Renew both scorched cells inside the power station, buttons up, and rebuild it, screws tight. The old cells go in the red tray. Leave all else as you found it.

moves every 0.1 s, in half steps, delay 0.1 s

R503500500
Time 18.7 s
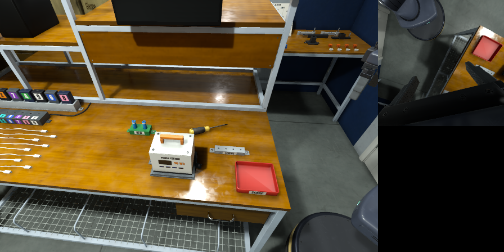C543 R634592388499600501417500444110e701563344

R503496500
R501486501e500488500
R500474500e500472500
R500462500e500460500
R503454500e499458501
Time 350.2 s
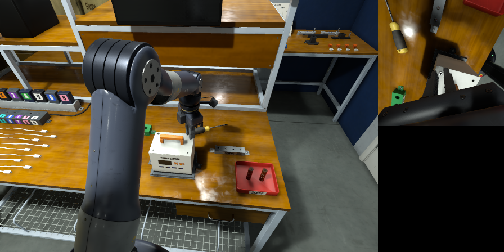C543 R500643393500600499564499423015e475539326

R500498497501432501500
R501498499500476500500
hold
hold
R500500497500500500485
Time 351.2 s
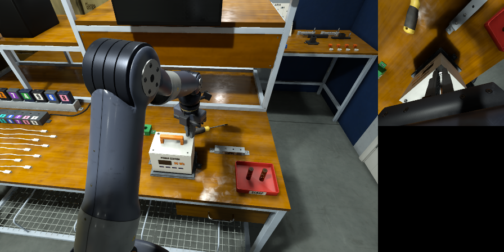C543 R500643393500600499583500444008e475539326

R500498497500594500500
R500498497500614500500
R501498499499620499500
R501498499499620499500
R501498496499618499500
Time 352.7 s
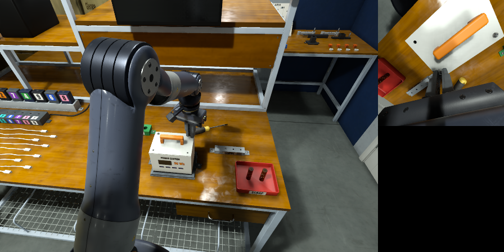C543 R500643393501600501424500565008e475538325

R498500496499620499500
R498498496499622499500
R498498496500618500500
R498498496500616500500
R498498496500620500500
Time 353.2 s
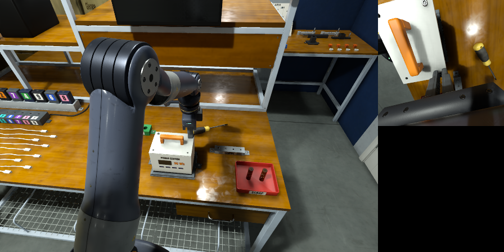C543 R500643393501600500525499597008e475539326

R498498496500622500500
R500498497500622500500
R500498497500618500500
R500498497499620499500
R500498497499614499500
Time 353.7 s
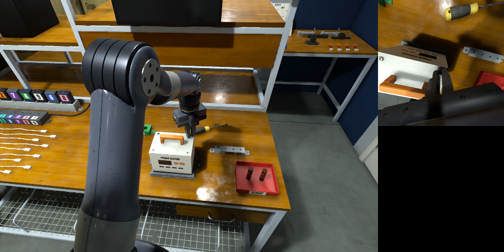C543 R500643393500600499595500531008e475539326

R500498497500570500500
R500498497500524500500
hold
hold
R500498497500450500510
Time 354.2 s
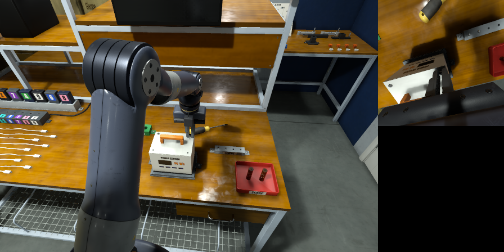C543 R500643393500600499599500488008e475539326

R500498497500400500507
R501498499501380501500
R501500499501380501500
R501500499501380501500
R499498499500382500500
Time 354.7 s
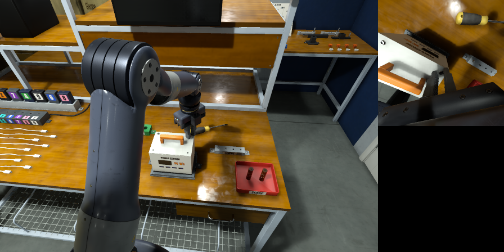C543 R500643393501600500561500580015e475539326

R500498497500382500500
R500498497500380500500
R501498499500380503500
R500498500500380503500
R500500500500380500500
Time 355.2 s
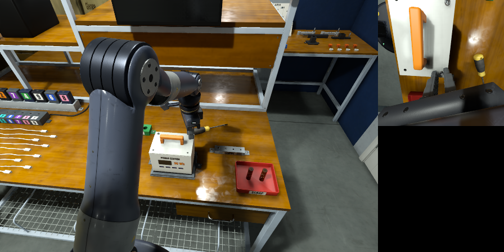C543 R500643393500600501466500594015e475539325

R499500499500378500500
R499498499501380501500
R501498499501380501500
R501498499500380500500
R500500497500380500500
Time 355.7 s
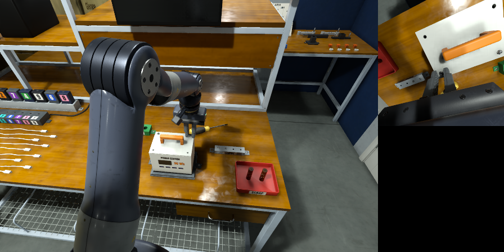C543 R500643393500600501400500498015e475539325

R499500499499382501500
R500498497499382501500
R500498497501380501500
R500498497501378501500
R501500499501378501500
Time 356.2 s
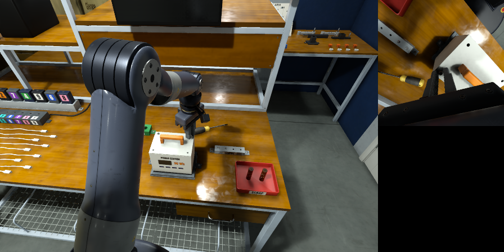C543 R500643393499600500457500410015e476539326

R501500499500380500500
R500500497500380500500
R499498499501380501500
R501498499501380501500
R501498499500390500500
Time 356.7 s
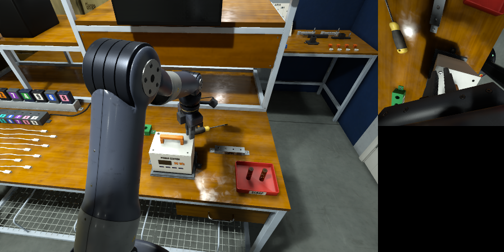C543 R500643393499600499563500422015e476539326

R500498497500430500500
R499500499500474500500
hold
hold
R501498499501500501485
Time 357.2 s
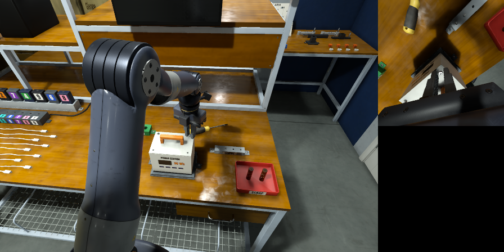C543 R500643393500600499584499446015e475539326

hold
hold
hold
R500498497500510500500
R500498497499550499500
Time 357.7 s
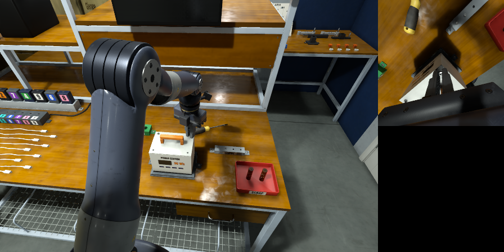C543 R500643393500600499583500444008e476539326

R500498497499594499500
R500498497499616499500
R500498497500620500500
R500498497500620500500
R500498497499620499500
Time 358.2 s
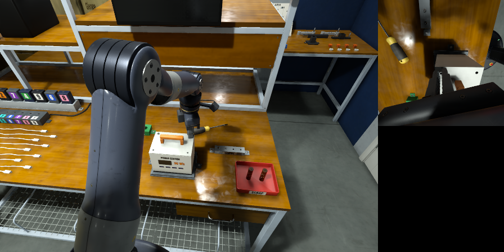C543 R500643393499600500496500400008e476539326

R500498497499618499500
R501498496499622499500
R501498496499622499500
R501498496499618499500
R501498496500620500500
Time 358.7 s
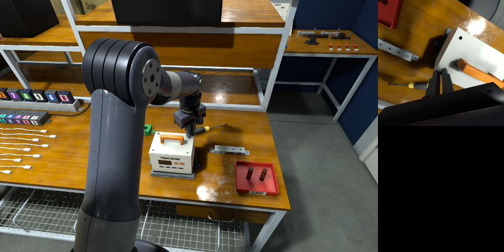C543 R500643394499600501408500460008e476539326

R501498496500618500500
R501498496499618499500
R500500497499620499500
R500500497499620499500
R500498497500618500500
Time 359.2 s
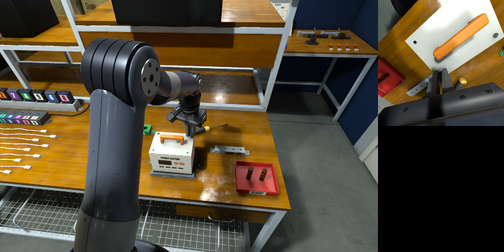C543 R500643393501600501423500564008e475539326

R500498497500622500500
R500498497500620500500
R500498497499622499500
R500498497499618499500
R500498497500620500500
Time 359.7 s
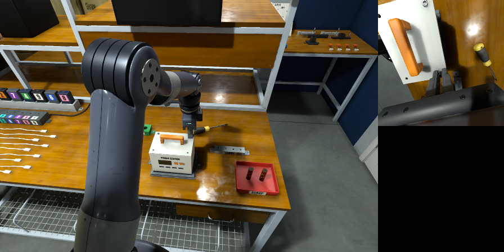C543 R500643393501600500525500597008e475539326

R500498497501620499500
R500498497500620497500
R500498497499620499500
R500498497500618500500
R500498497500612500500
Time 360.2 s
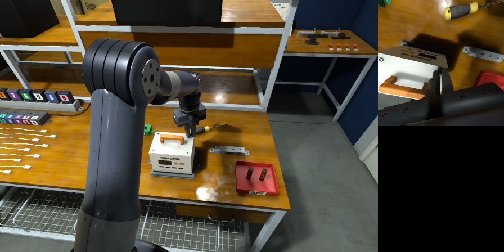C543 R500643393500600499596500529008e475539326

R500498497500568500500
R500498497500526500500
hold
hold
R500498497500450500510
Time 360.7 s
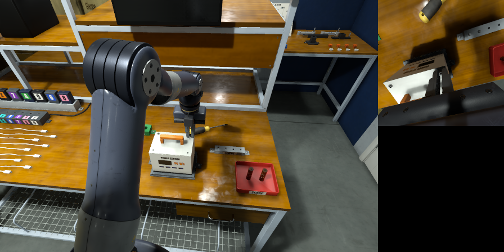C543 R500643393500600499599500488008e476539326

R500498497500400500507
R500500497500380500500
R501500499501380501500
R501498499501378501500
R501498499500380500500
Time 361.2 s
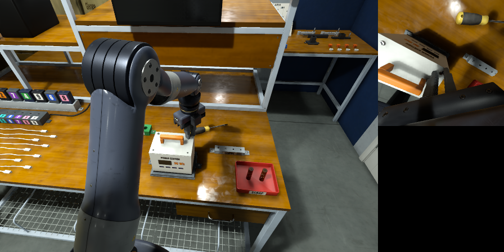C543 R500643393501600500562500579015e475539326

R499498499500378500500
R499500499501380501500
R501498499500382503500
R501498499500378500500
R500500500500380500500
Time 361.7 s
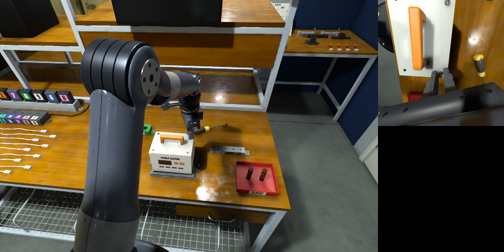C543 R500643393501600501455500589015e475539325

R499500499501382501500
R500498497500382503500
R500498497500382500500
R501498499500380500500
R499498499500378500500
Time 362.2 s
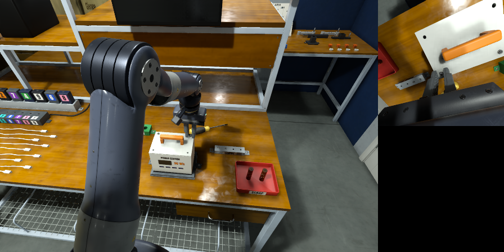C543 R500643393500600501400500498015e475539325

R499500499501382501500
R500500497500380503500
R503498497500380500500
R501498499500380500500
R499498499500380500500
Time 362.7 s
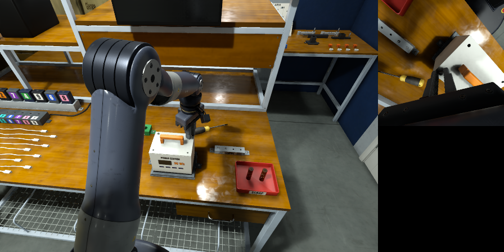C543 R500643393499600500457500410015e476539326

R500500497501378501500
R500500497501380501500
R500498497500382500500
R501498499500380500500
R501498499501390501500
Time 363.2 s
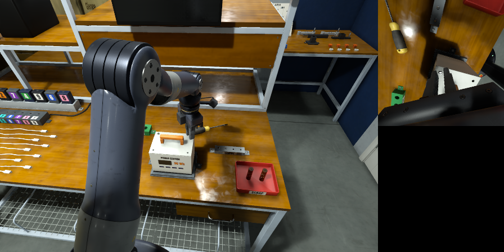C543 R500643393500600499553499415015e476539326

R501500499501428501500
R499500499500474500500
hold
hold
R501498499500500500485
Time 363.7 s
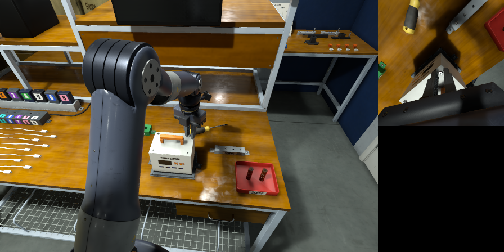C543 R500643393500600499584500446015e475539326

hold
hold
hold
R500498497500510500500
R500500497500550500500
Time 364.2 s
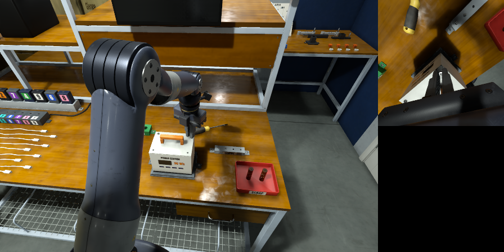C543 R500643393500600499583500444008e475539326

R500500497500594500500
R500500497500616500500
R500500497499618499500
R500500497499620499500
R500500497499620499500
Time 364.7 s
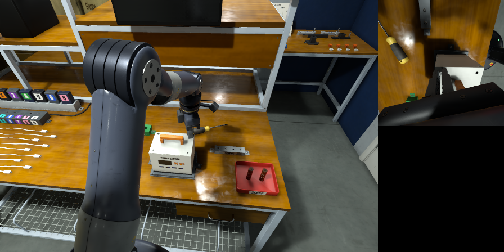C543 R500643393499600500496500400008e476539326

R501500496499620499500
R501500496500620500500
R501500496500620500500
R501500496499622499500
R501500496499620499500
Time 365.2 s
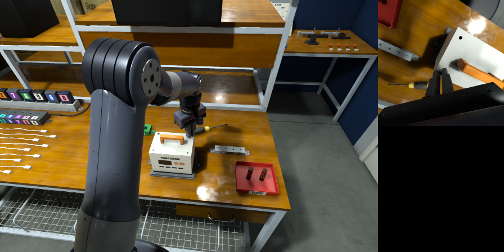C543 R500643394499600501413500450008e476539325

R501500496499620499500
R501500496499618501500
R500500494500620500500
R500500494499618499500
R498500496499618499500
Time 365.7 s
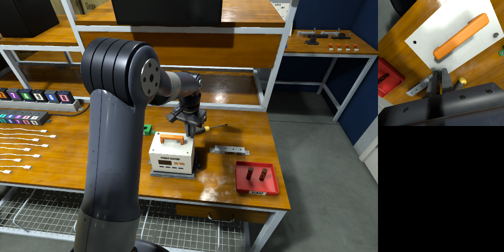C543 R500643394501600501424500564008e475539325

R498500496499622501500
R498500496500620500500
R498500496500618500500
R498500496500620500500
R498500496500622500500
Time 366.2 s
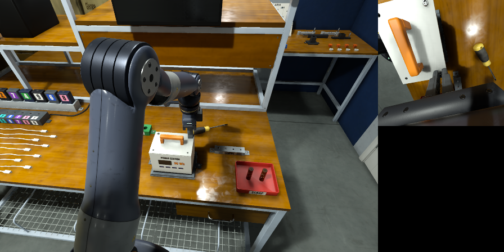C543 R500643393501600501514499599008e475539326

R500500497499620499500
R500500497497622500500
R500500497500618500500
R500500497501620499500
R500500497500610500500
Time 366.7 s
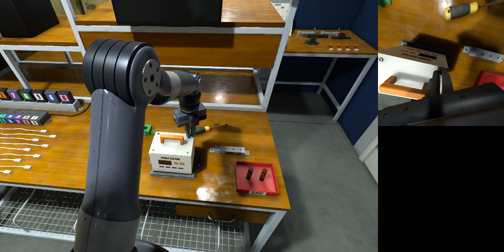C543 R500643393501600499595500530008e475539326

R500500497500572500500
hold
R500500497499504499500
hold
R500500497500500500500
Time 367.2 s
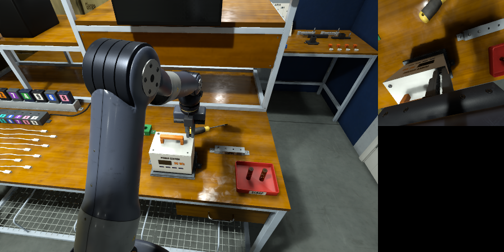C543 R500643393500600499599500488008e475539326

R500500497500492500510
R500500497500450500507
R501500499501406501500
R501498499501386501500
R501498499500380500500
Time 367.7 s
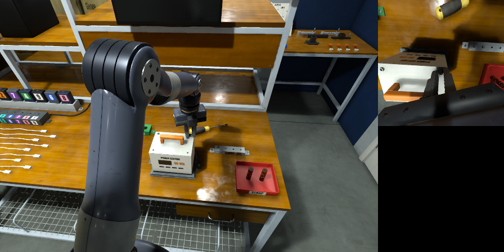C543 R500643393501600500589500545015e475539326

R499498499500380500500
R500498500499378501500
R501498499500380503500
R501498499501382501500
R500498497501382501500
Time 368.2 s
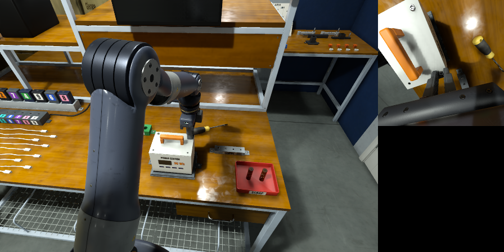C543 R500643393501600500499500600015e475539326

R499498499500380500500
R500500500500382500500
R500500500501378501500
R501500499500378503500
R500498497500382500500
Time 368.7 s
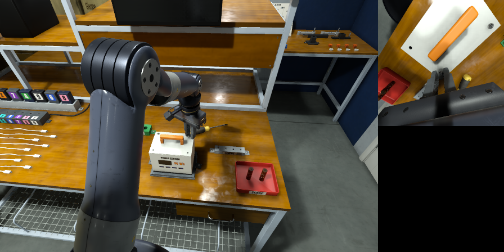C543 R500643393500600501414499552015e475539326

R499498499500382500500
R499498499501382501500
R501500499501380501500
R500498497500378500500
R500498497500380500500
